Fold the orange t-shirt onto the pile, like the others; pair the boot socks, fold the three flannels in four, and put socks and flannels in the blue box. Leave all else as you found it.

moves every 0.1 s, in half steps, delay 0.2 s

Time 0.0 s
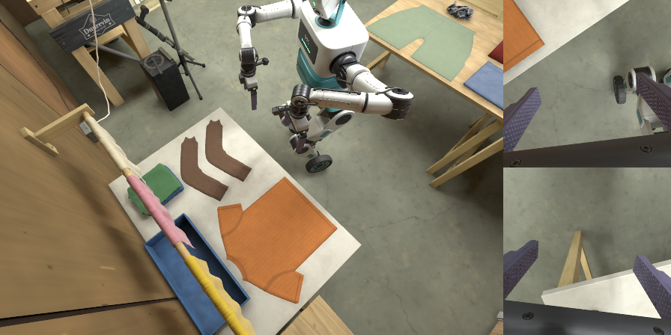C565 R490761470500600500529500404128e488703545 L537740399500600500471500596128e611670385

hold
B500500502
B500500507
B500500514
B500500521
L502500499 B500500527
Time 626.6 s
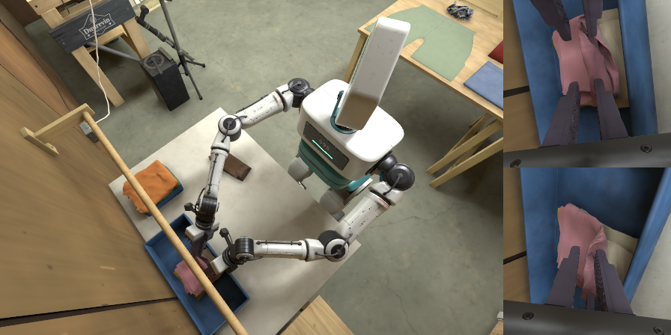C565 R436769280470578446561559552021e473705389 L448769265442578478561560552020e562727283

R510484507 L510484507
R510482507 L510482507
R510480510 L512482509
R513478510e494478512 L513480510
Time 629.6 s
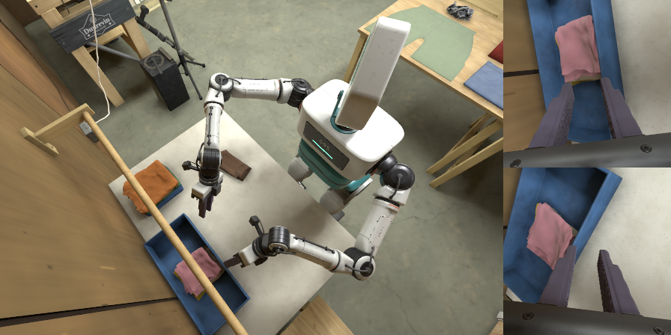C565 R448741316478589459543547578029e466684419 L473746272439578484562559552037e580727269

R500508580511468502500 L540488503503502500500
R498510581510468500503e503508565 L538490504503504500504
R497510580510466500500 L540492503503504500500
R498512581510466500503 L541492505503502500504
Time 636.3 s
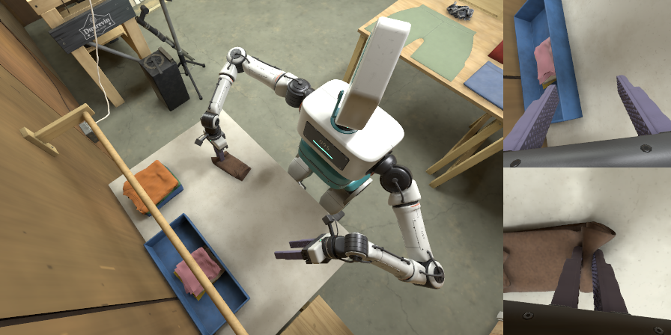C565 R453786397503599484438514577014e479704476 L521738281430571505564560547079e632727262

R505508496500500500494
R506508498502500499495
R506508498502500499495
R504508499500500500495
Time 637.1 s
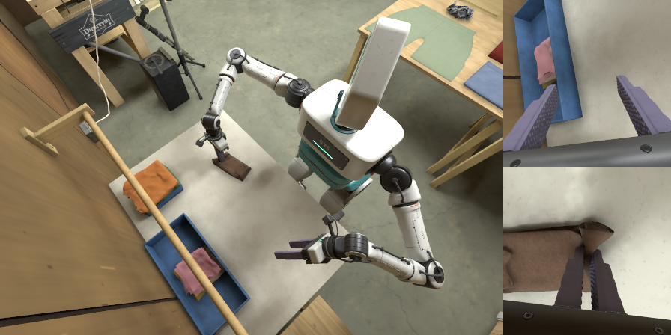C565 R454786396503599484437514576010e478704475 L521738281430571505564560547079e632727262

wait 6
R500498500
R502494499
R503482498500502497500
R505468496
R506460495498502497500
R507460492
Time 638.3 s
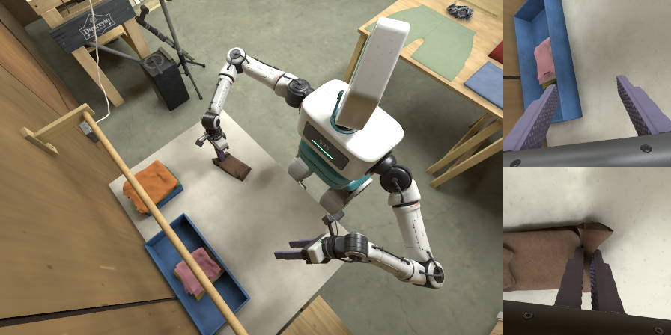C565 R454784396504599484438515577010e478704475 L521738281430571505564560547079e632727262

R508462491498502497500
R508464491498502497500
R510464490495504496500
R512464489495504496500
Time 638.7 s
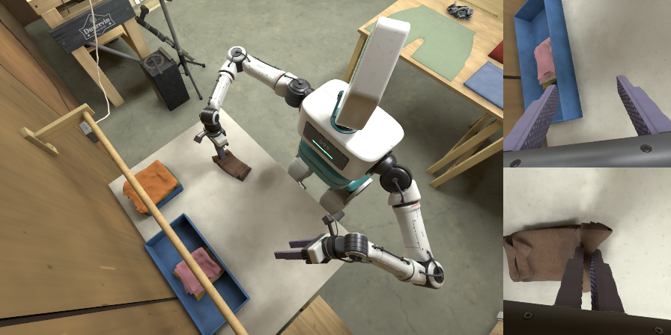C565 R456775394506598483439517577010e479703476 L521738281430571505564560547079e632727262

R512466486495504496500
R514468485
R515470484498502497500
R515474486496504495500
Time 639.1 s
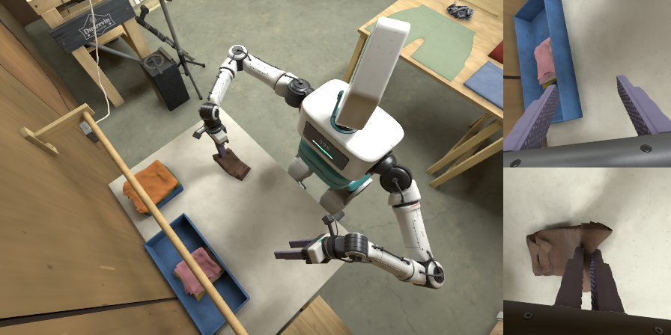C565 R458767392507598479442521578010e479702476 L521738281430571505564560547079e632727262

R510482490
R505490494
R503496498
hold
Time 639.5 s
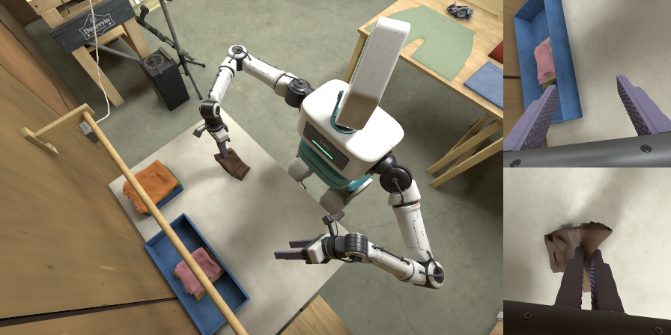C565 R461762389509597477443524579010e479701476 L521738281430571505564560547079e632727262

hold
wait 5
R502496499497502500500
R506488495
R512474489499504498500
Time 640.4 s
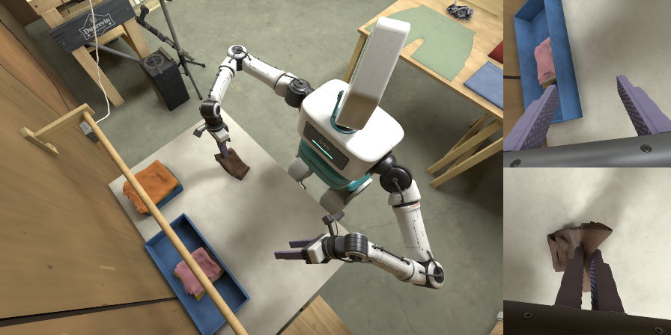C565 R461761389509597477443524579010e479701476 L521738281430571505564560547079e632727262

R517464482498506497500
R518460481496508498500
R519458478495508496500
R517458480496506495500
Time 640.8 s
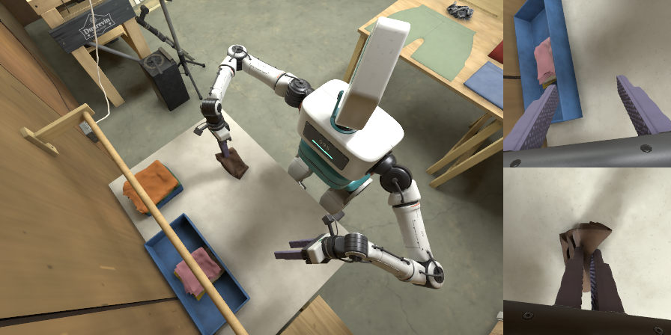C565 R463757387509596475446526580010e478700475 L521738281430571505564560547079e632727262

R517460480498506497500
R517460480496508498500e496482491
R517462480495510496500
R513460478495512496500
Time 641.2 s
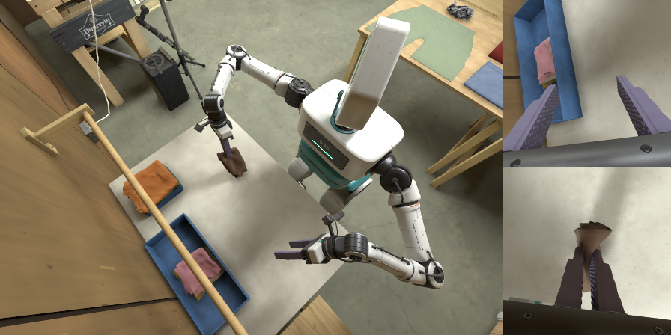C565 R467747382510595472451529582010e477698473 L521738281430571505564560547079e632727262

R511458474496516495500
R506458471496516495500
R503458468495516496500
R501462467495518496500
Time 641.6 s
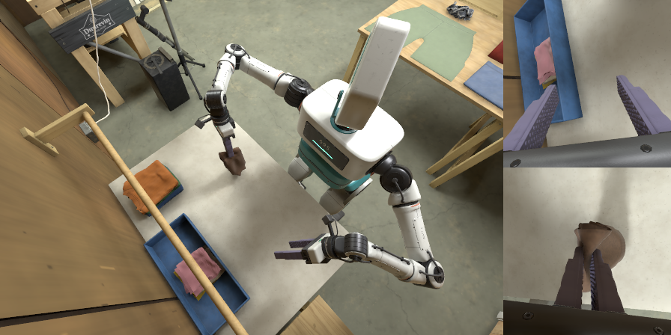C565 R471738377509594468460533585010e476694470 L521738281430571505564560547079e632727262

R499466468495518496500
R497472470495518496500
R496478471493518498500
R494482472493520498500
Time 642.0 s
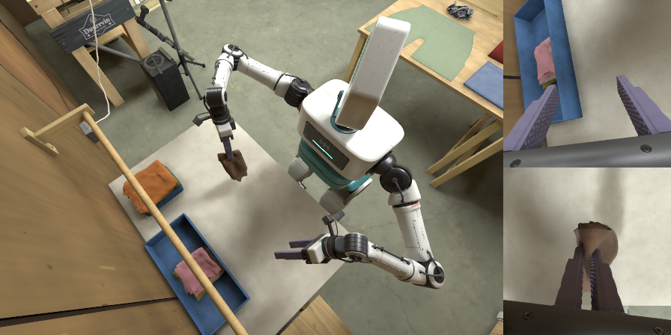C565 R471730370507593464472537589010e473691466 L521738281430571505564560547079e632727262

R493482470494522499500
R492482469494522499500
R490484470494522499500e497482482
R487486470494522499500
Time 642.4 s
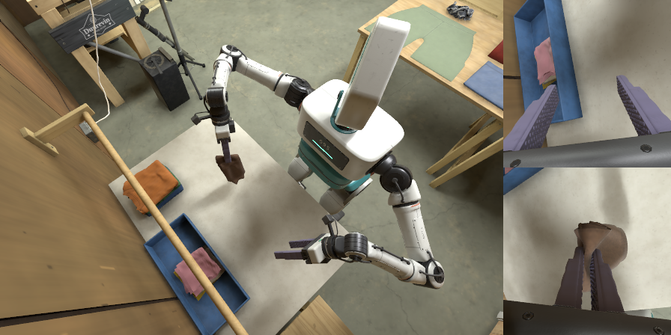C565 R470726365504591460484540590010e472689462 L521738281430571505564560547079e632727262

R486486468494522499500
R486486468493522498500 L500500500
R483488468492522499500
R482488469493522500500
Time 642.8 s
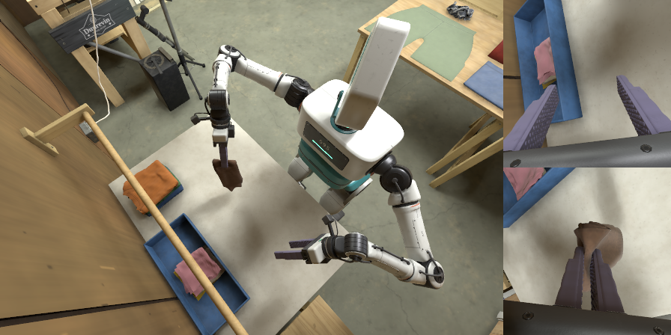C565 R467722357497590456501544590010e471686458 L521738281430571505564560547079e632727262

R482490469494522499500
R481492467494522499500
R479492468494522499500
R477492470493522500500
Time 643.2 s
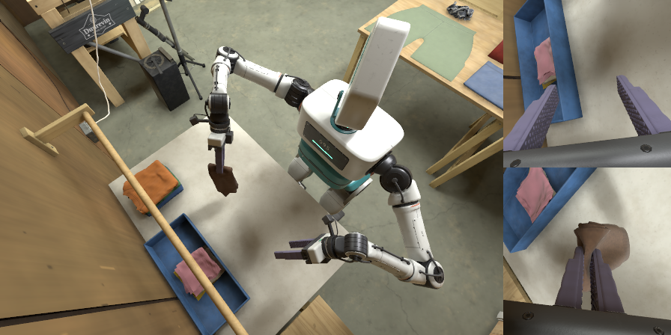C565 R463720350490588453515548586009e470684453 L521738281430571505564560547079e632727262

R476494468494520502500e498484477
R476494468494520502500
R475494466492520503500
R472494466494520505500
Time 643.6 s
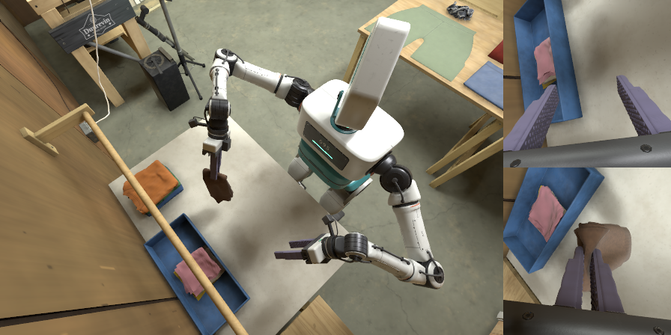C565 R459718343482586451529552581009e469681448 L521738281430571505564560547079e632727262

R469494465494520505500
R471494464492518503500
R468496464492518503500
R465496463494520505500
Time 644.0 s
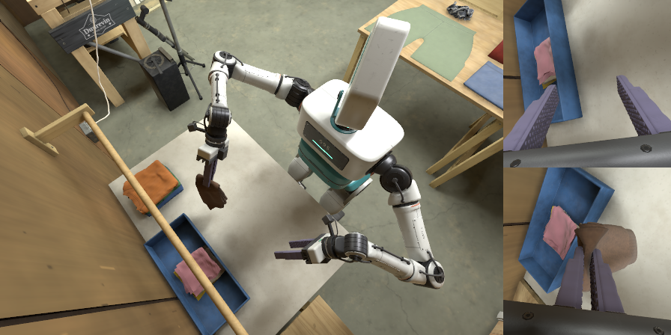C565 R453717336474583451538556574009e468679442 L521738281430571505564560547079e632727262

R465496463494520505500e501486464
R467496465494518505500
R469496468492516503500
R474500475494514502500
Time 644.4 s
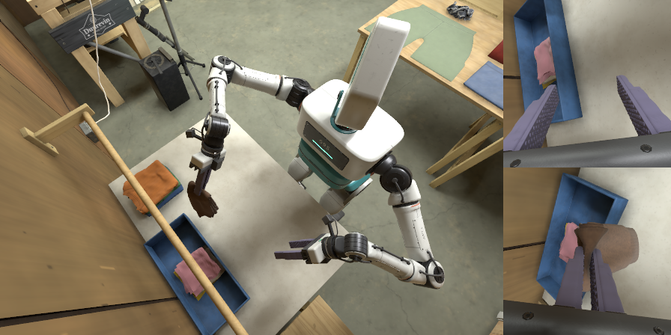C565 R445716327464580452547560564009e467677434 L521738281430571505564560547079e632727262

R480498480495510504500
R488498487497508502500
R491500492
hold
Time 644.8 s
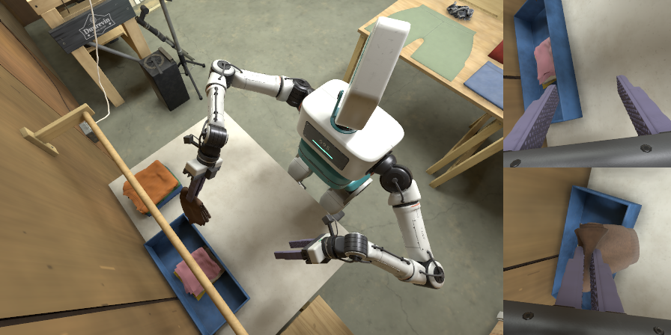C565 R440716322458577452552564557009e467676428 L521738281430571505564560547079e632727262

hold
hold
hold
hold
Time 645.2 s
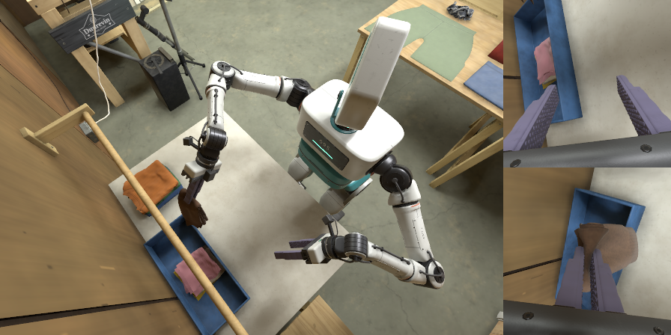C565 R438716320456576453552565556009e467676426 L521738281430571505564560547079e632727262

hold
hold
hold
hold
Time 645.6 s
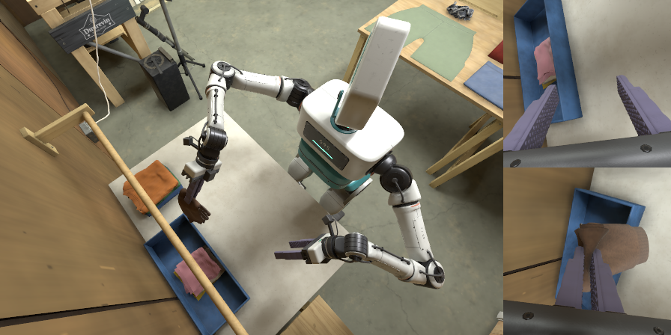C565 R438716320456576453552565556009e467676426 L521738281430571505564560547079e632727262

hold
hold
hold
hold
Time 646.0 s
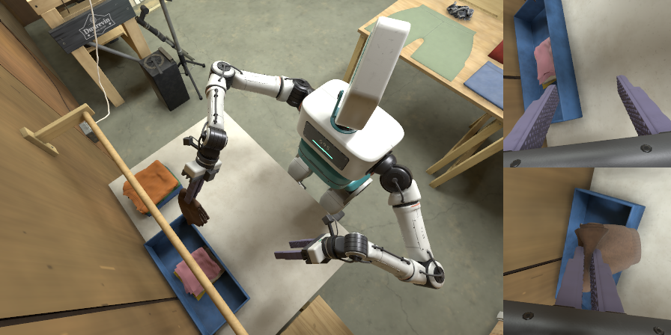C565 R438716320456576453552565556009e467676426 L521738281430571505564560547079e632727262

hold
hold
hold
hold
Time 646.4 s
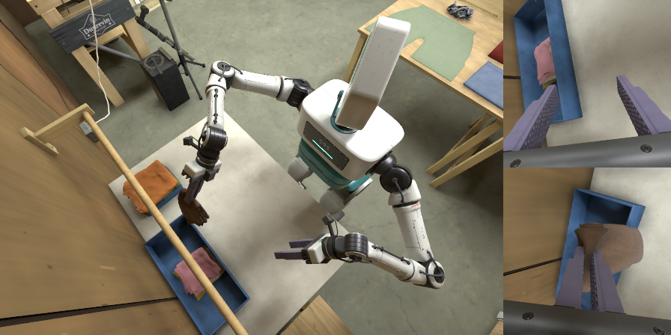C565 R438716320456576453552565556009e467676426 L521738281430571505564560547079e632727262

hold
hold
hold
hold
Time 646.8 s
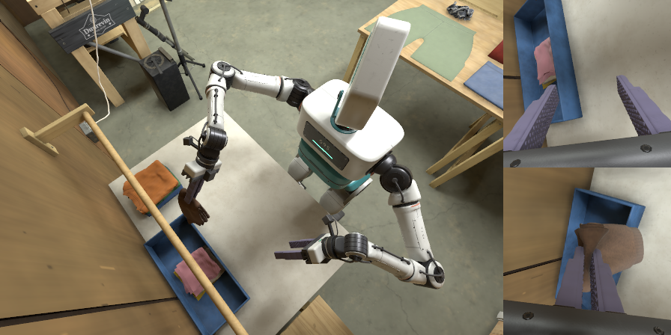C565 R438716320456576453552565556009e467676426 L521738281430571505564560547079e632727262

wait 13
R498500497
R491500492498502501500
R484502485497502502500
R477504480495502504500
R472506476495500504500
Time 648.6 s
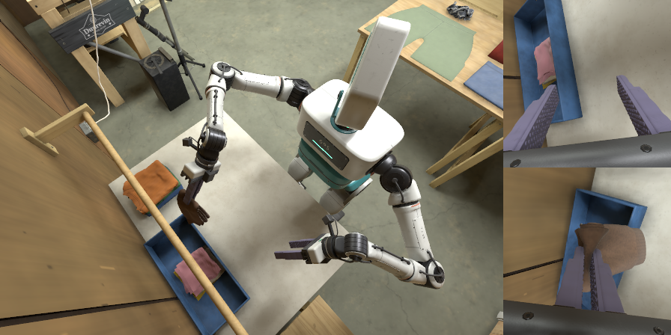C565 R438716320456576453552565555009e467677426 L521738281430571505564560547079e632727262

R468506474494502505500
R467508472495502506500
R469508471495502506500e502504479
R470510473494502505500e501504482
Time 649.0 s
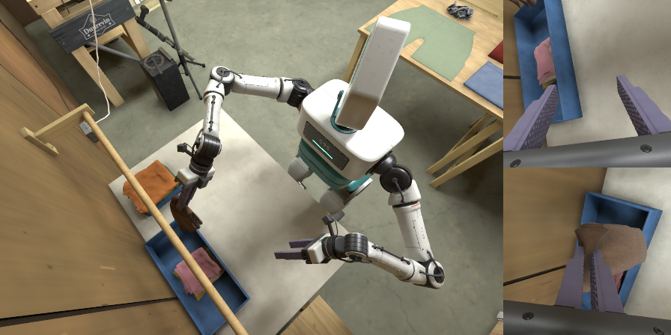C565 R431717314453573450551569552009e467679422 L521738281430571505564560547079e632727262

R470510473494500505500
R468512474494500505500
R469512471495502506500
R471512471495502506500
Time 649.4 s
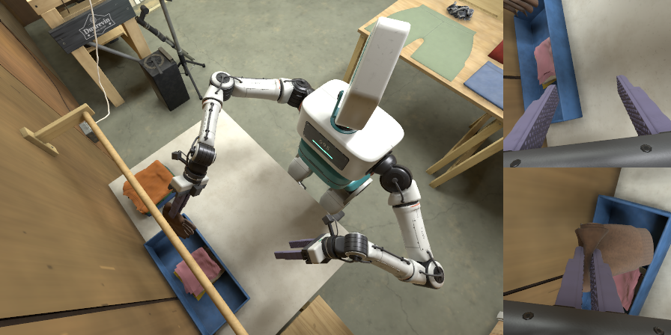C565 R425719308450570448549572550009e467680417 L521738281430571505564560547079e632727262

R470512473494500505500
R471516474494500505500
R471518474494500505500
R472520473495500506500
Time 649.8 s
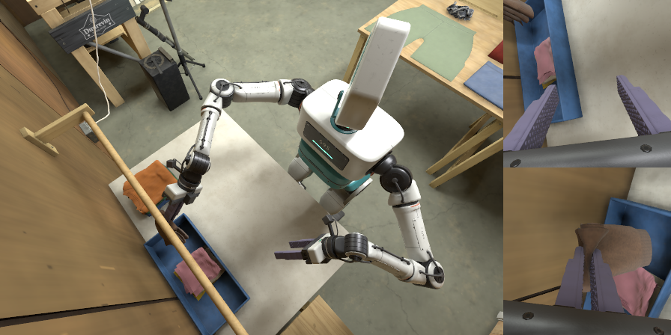C565 R417723302447565446546576547009e467684412 L521738281430571505564560547079e632727262

R471518471495500506500
R472520473494500505500
R472520473494502505500
R474522475495502504500e507514472
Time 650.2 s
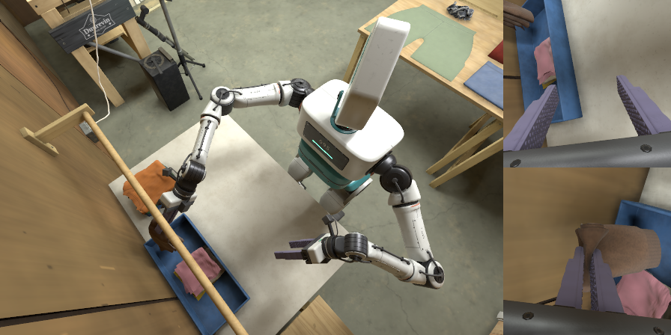C565 R411727295445561443543579544009e467688407 L521738281430571505564560547079e632727262

R474524475495500504500e507516472
R475524476e507520470
R476526475498500504500
R476526475498500504500
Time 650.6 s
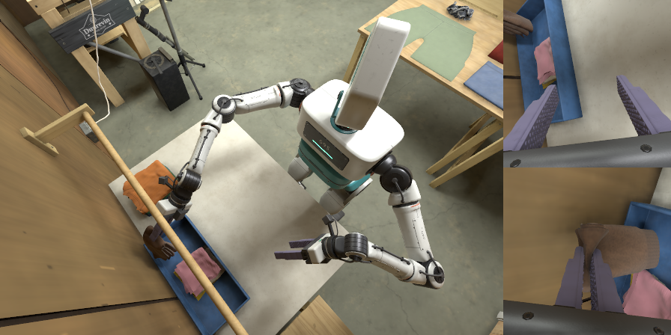C565 R405732290443558442541581541009e468692401 L521738281430571505564560547079e632727262

R476526475495500504500
R477524480
R478522481497502502500
R482518483
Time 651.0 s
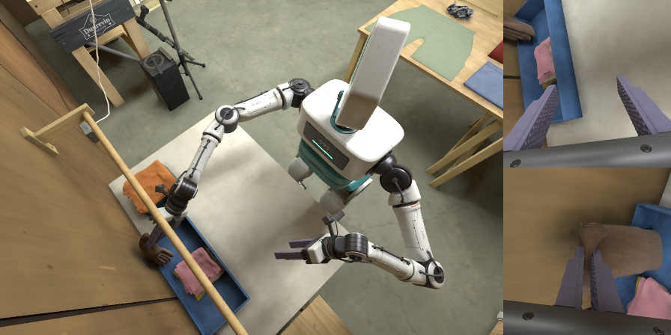C565 R400738285442556440539583540009e471697393 L521738281430571505564560547079e632727262

R488516487
R491510492
R496506495498500501500
R498502497
